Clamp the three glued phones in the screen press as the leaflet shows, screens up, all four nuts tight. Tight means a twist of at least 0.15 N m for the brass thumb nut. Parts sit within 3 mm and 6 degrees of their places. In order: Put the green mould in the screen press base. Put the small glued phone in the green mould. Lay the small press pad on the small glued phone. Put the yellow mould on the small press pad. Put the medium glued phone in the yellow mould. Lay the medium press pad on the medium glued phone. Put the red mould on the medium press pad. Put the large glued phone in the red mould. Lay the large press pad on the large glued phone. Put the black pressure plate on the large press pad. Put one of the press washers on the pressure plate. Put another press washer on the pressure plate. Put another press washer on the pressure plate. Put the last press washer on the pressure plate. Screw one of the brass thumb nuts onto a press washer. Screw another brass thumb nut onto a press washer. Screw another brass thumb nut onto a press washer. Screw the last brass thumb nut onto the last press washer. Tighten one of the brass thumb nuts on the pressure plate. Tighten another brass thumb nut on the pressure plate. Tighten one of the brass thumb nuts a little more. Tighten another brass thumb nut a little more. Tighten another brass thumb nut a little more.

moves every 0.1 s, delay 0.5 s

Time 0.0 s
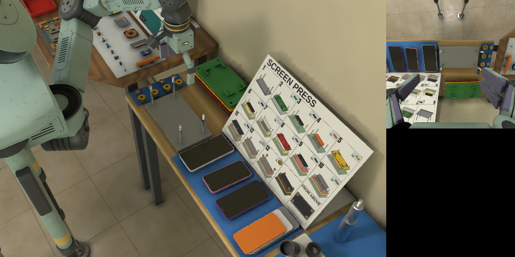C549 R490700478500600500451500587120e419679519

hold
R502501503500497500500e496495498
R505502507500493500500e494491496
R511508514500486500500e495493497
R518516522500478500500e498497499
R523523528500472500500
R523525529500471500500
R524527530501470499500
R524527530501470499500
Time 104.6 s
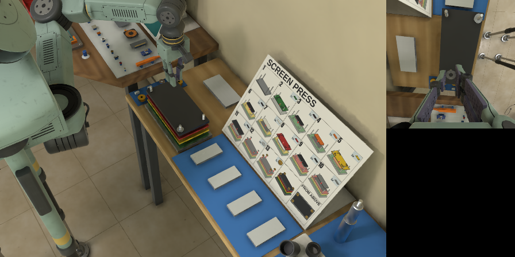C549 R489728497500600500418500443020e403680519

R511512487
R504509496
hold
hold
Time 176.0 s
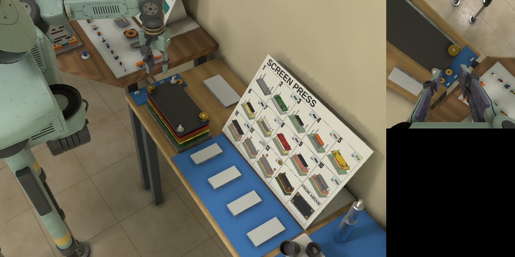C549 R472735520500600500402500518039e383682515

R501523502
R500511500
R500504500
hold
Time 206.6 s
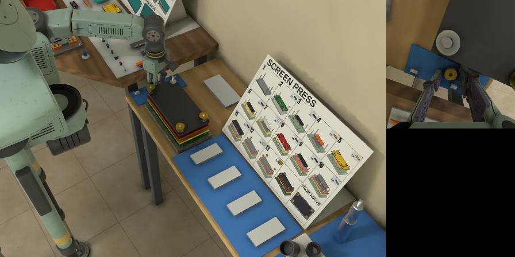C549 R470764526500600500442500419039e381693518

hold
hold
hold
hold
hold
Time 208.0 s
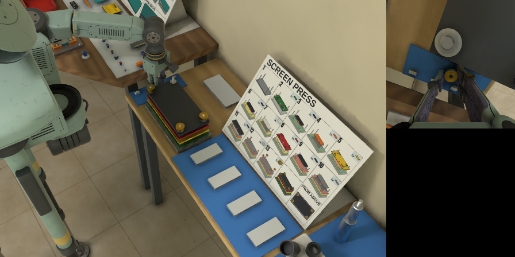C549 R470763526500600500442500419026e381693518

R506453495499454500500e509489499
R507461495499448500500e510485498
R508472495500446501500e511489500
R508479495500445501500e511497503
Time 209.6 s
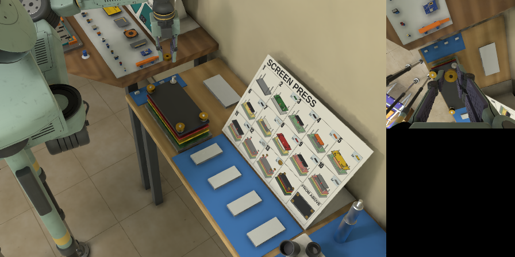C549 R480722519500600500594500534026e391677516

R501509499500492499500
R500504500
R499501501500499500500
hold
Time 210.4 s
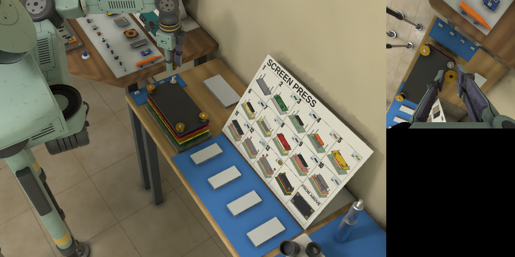C549 R483730517500600500546500589026e393678516

R499517500
R499521500
R499520500
R500514500
R501509500
R501505499
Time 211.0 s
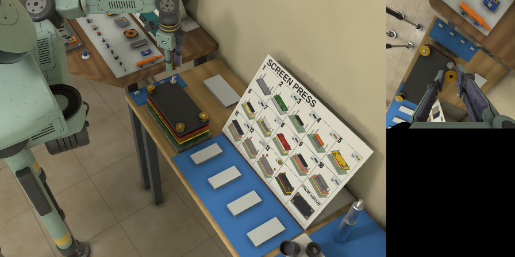C549 R483732517500600500546500589026e393679517

R500504499
hold
hold
hold
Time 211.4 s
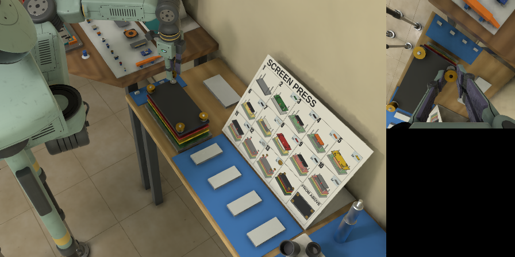C549 R483739517500600500546500589026e393681518

R500503501
R500507501500501500500
R500508500500508500500
R500505500500517500500
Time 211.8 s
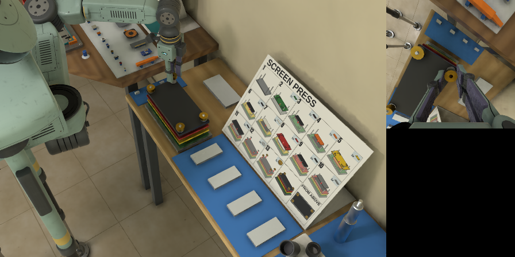C549 R483741517500600500546500589026e393682518

R500503500500534500500
R500501500500549500500
R500501500500556500500e502520507
R500501500500558500500
R500501500500557500500
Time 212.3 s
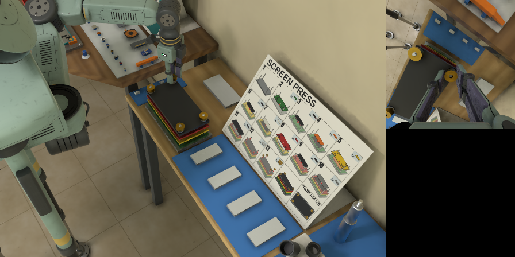C549 R483743517500600500552500585026e393684519

R501501500500558500500
R501501500500557500500
R500501500500557500500
R500501500500557500500e501501500
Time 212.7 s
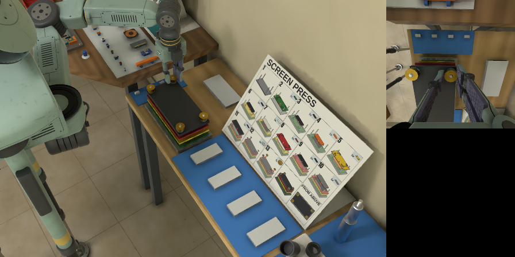C549 R483743517500600500595500532026e393691521

R500501500500558500500
R500501500500558500500e501504501
R500501499500559500500e500496499
R500500499500557500500
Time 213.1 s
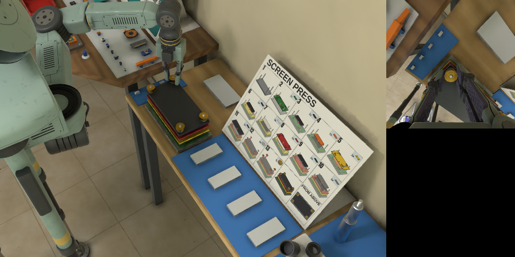C549 R483743518500600500592500460026e394696523

R500500499500558500500e502503501
R500500499500557500500e502498500
R500500499500559500500
R500500499500559500500
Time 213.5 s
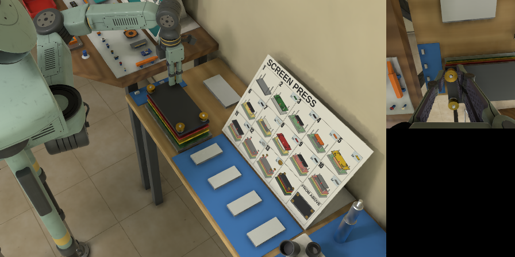C549 R483744518500600500523500403026e394697523

R500500499500558500500e500497499
R500500499500558500500
R499500499501557500500e500502500
R499500500500557500500e499496499
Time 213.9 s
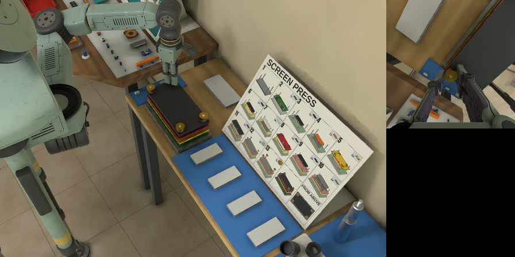C549 R484744518500600500443500418026e394697523

R499501500500558500500e499496499
R499501500500558500500
R499500500500555500500e499497499
R499500500500545500500
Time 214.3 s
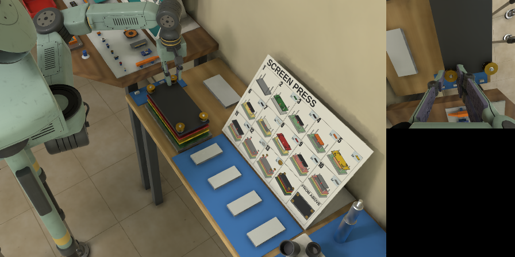C549 R484744517500600500401500488026e394698523

R499501500500531500515
R499500500500507500510e500497499
R499500500500484500500
R500499500500463500500
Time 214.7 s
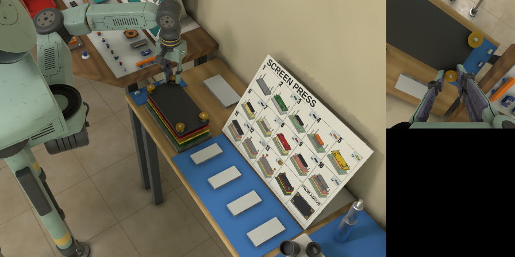C549 R484744517500600500424500565026e394697523

R500500500500451500500
R500500500500445500500
R500500500500446500500
R501500500500445500500
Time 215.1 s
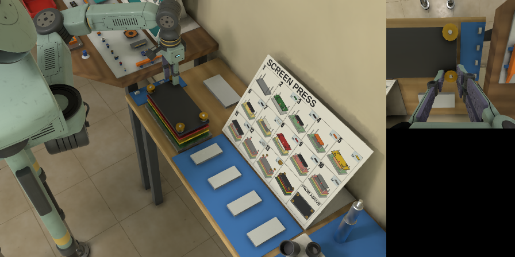C549 R483744517500600500447500585032e393695522

R500500500500446500500
R500499500500444500500
R500499500500445500500e499497499
R500500500500444500500
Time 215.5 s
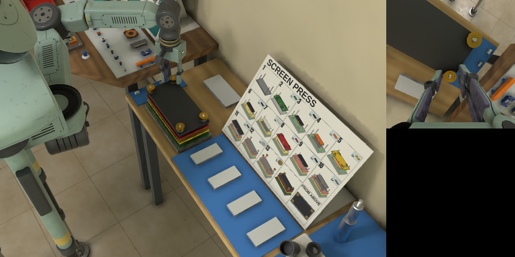C549 R483744517500600500405500530036e393689521

R500501500500444499500e499506502
R500500500500444500500e499502501
R500500500500446500500e500498499
R500500501500444500500e500500500
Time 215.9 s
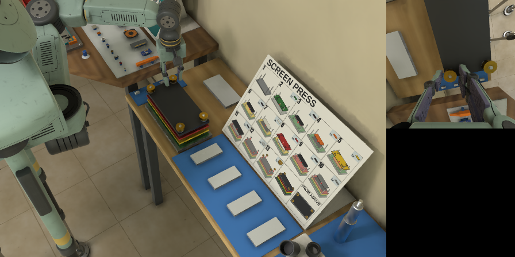C549 R483744517499600500411500454036e393684519

R500500500500445500500
R500500500500445500500e500503501
R500500500500445500500e499501500
R501500500500445500500e500505502
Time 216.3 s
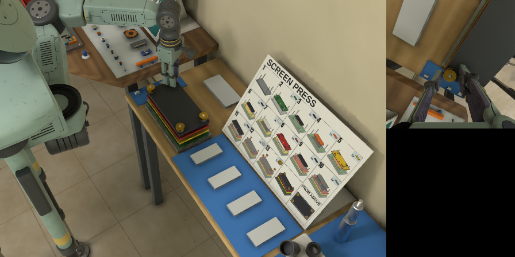C549 R483744517500600500472500404036e393684519

R500499500500445500500e500502501
R500500500500446500500e500500500
R499500500500445500500e500501500
R500500500500445500500
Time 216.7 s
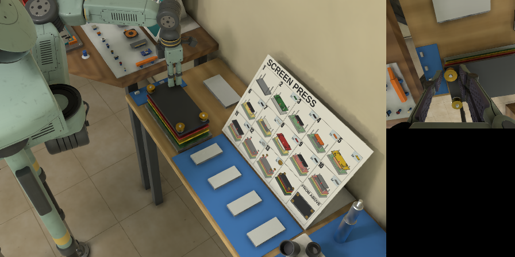C549 R483744517500600500549500413036e393684519

R500500500500445500500e500500500
R500500500500445500500e502502501
R501500500500446500500
R500500500500445500500
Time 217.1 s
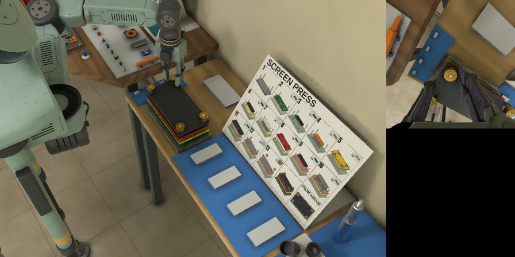C549 R483744517500600500597500475036e393685519

R500499500500448500500
R500500500500467500500
R500500500500487500500
R500500500
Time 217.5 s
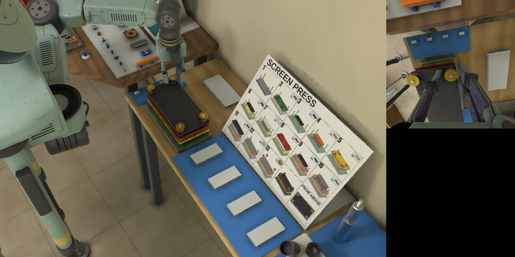C549 R483744517500600500585500552036e393683519

R500500500500500500478
hold
hold
hold
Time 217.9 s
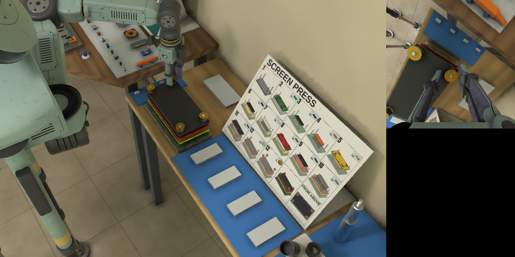C549 R483744517500600500542500591036e393677516

hold
hold
hold
hold
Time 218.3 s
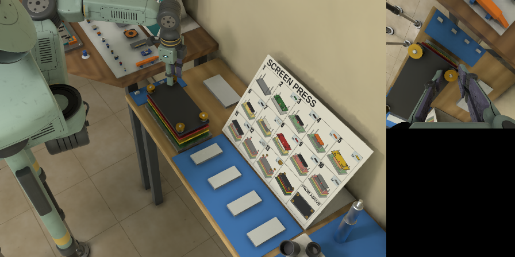C549 R483744517500600500541500591027e393677516

R500500500500523500500e499512505
R500500500500546500500
R500500500500557500500
R500500500500559500500
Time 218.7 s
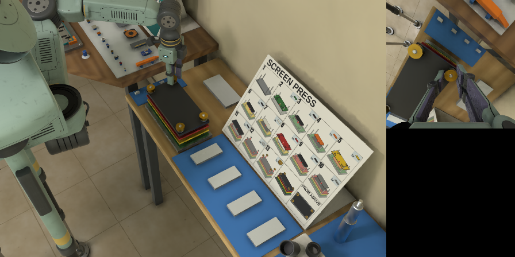C549 R483744517500600500542500591026e393677516

R500500501500557500500
R500500501500557500500
R501500501500557500500e502522507
R501500500500558500500
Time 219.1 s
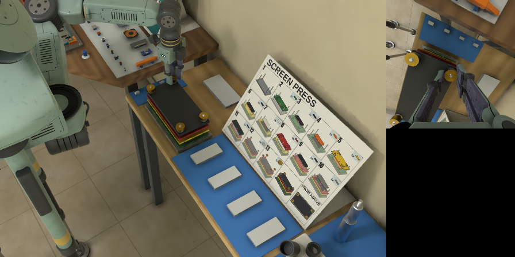C549 R483744517500600500575500566026e393683519

R501500500500557500500
R501500500500557500500
R501500500500557500500e500504501
R501500500500558500500e501499500
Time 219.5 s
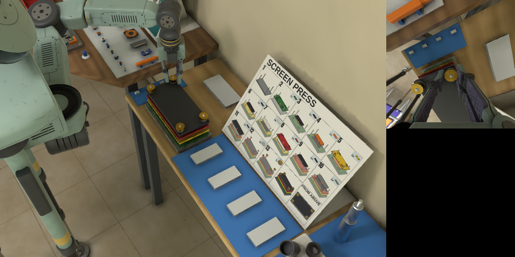C549 R483744517500600500599500488026e393692521

R501500500500558500500
R500500500500557500500e501500500
R500500499500558500500e500496499
R500500499500559500500
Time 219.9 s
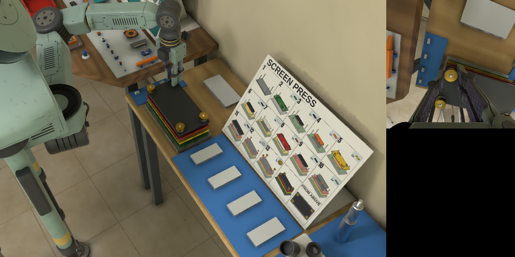C549 R483744518500600500558500418026e394697523

R500500499500558500500e501505501
R500500499500557500500e500496499
R500500499500557500500
R500500499500558500500e502503501
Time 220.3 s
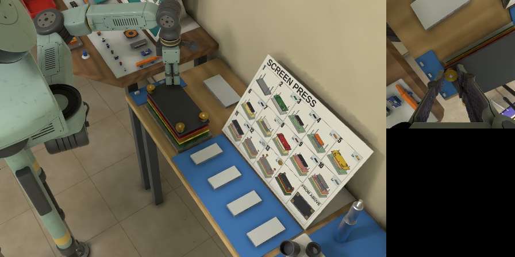C549 R483744518500600500478500402026e394697523

R500500499500557500500e499496499
R499500499500558500500
R499500500500557500500e500502500
R499500500500558500500e500496499
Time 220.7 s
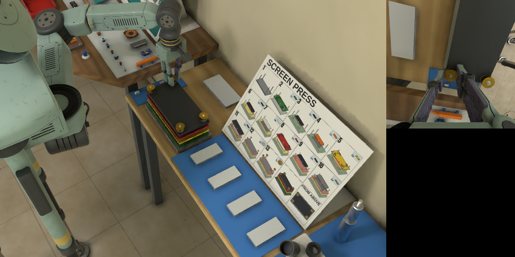C549 R484744518500600500413500451026e394698523

R499500500500557500500
R499500500500555500500
R499500500500545500500
R499500500500532500514
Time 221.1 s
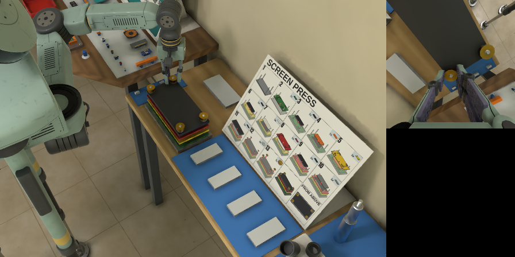C549 R484744517500600500405500532026e394698523

R499500500500507500510
R500500500500483500500
R501500500500461500500e499486497
R501499500500449500500
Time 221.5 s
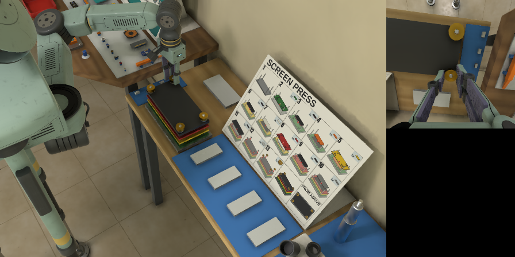C549 R484744517500600500458500591026e395700524

R500499500500443500500
R500500500500442500500
R500500500500443500500
R500500500500442500500
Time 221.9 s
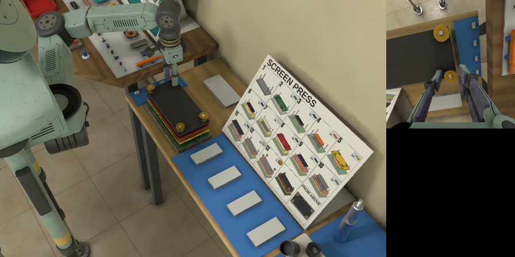C549 R483744517500600500457500590036e394699523

R500500500500442500500
R499500500500442500500
R500500500500443499500
R500500500500443499500e498496498
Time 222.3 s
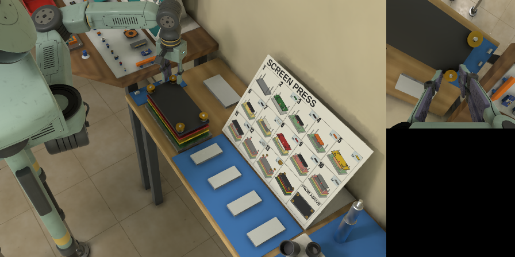C549 R484744517500600500405500531036e394691522

R500500500500443500500
R500500500500443500500e500505502
R500499500500442500500
R500500500500441499500e499503501
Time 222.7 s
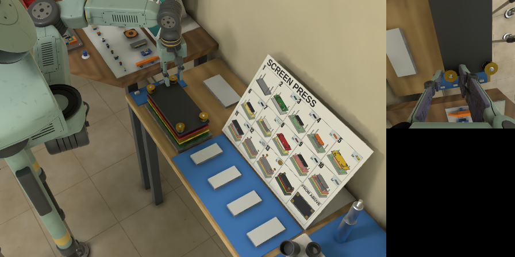C549 R483744517500600500414500450036e393684519

R499500500500443500500e499501500
R500500500500443500500e500500500
R500500500500443500500e500502501
R500500500500442500500
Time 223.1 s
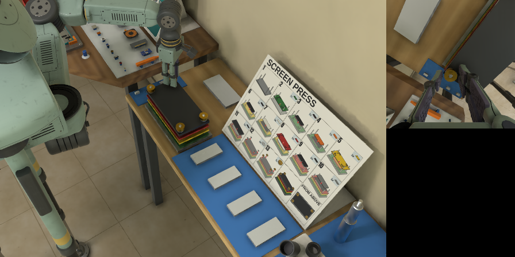C549 R483744517500600500479500402036e393684519

R500501500500442500500e500503501
R500500500500443500500
R501500500500442500500e500503501
R500499500500443500500e500502501
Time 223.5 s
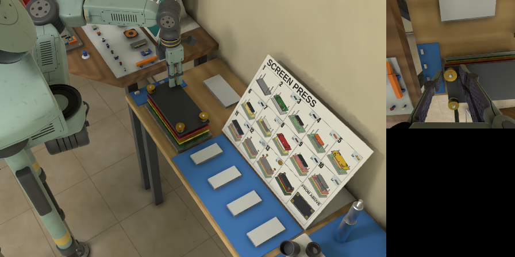C549 R483744517500600500559500419036e393685519

R500500500500442500500e500500500
R500500500500442500500e500500500
R500500500500442500500e500497499
R500500500500447500500
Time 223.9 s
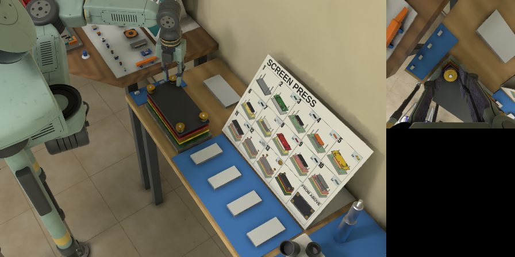C549 R483744517500600500598500480036e393684519

R500500500500465500500
R500500500500487500500
hold
R500500500500500500478
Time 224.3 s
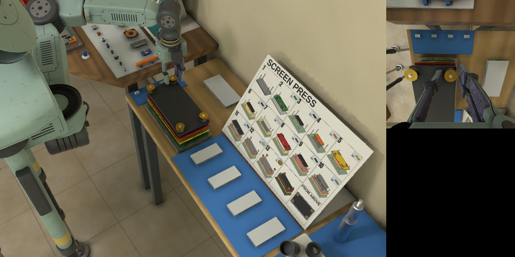C549 R483744517500600500581500559036e393684519

hold
hold
hold
hold
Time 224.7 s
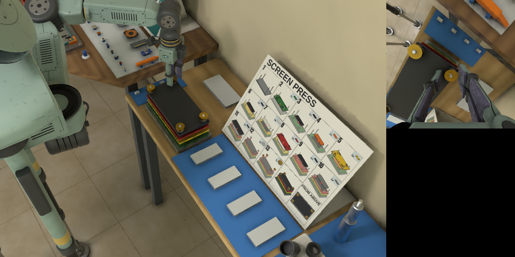C549 R483744517500600500541500591036e393681518

hold
hold
hold
R500500501500523500500
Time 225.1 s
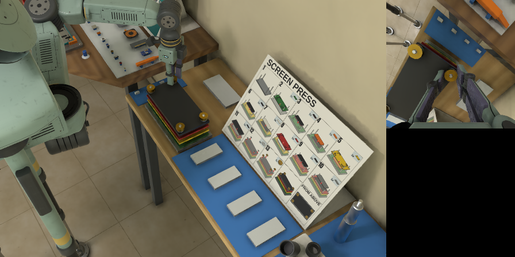C549 R483744517500600500541500591026e393681518

R500500501500546500500
R500500501500556500500e500522508
R500500500500557500500
R500500500500558500500
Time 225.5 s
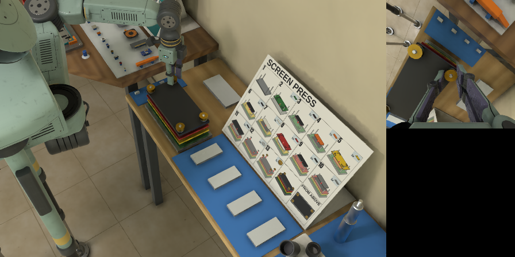C549 R483744517500600500542500591026e393681518

R501500500500558500500
R501500500500557500500
R500500500500558500500
R500500500500558500500
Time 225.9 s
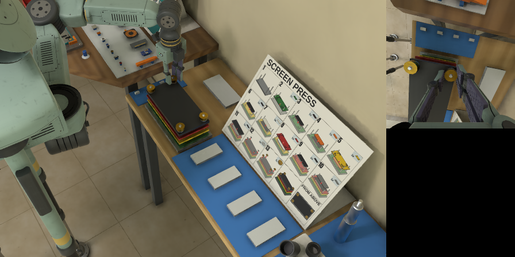C549 R483744517500600500582500557026e393686520

R501500500500558500500e502508502
R501500500500557500500e501500500
R501500500500558500500
R501500500500557500500e501500500
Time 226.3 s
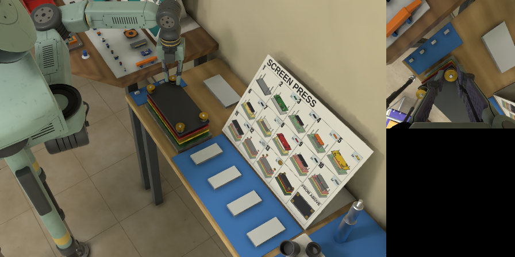C549 R483744517500600500595500468026e394695522

R500500499500558500500e500496499
R500500499500558500500
R500500499500558500500e501500500
R500500499500559500500e500496499
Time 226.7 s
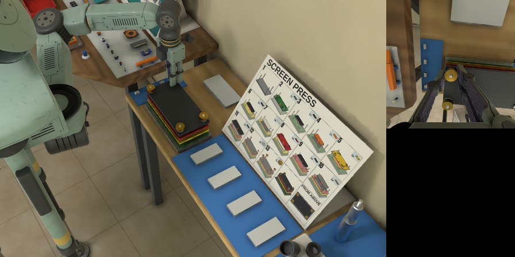C549 R483744518500600500540500408026e394697523

R500500499500558500500
R500500499500557500500e500504501
R500500499500558500500e499496499
R499500499500558500500
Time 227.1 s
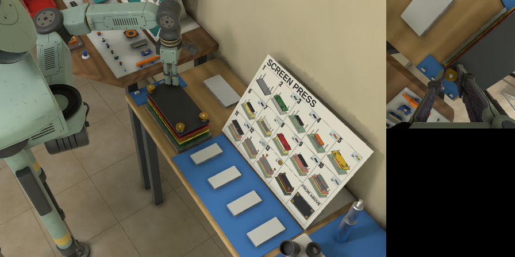C549 R483744518500600500459500409026e394697523

R499500500500558500500e501504501
R499500500500558500500e499496499
R499500500500557500500
R499500500500559500500
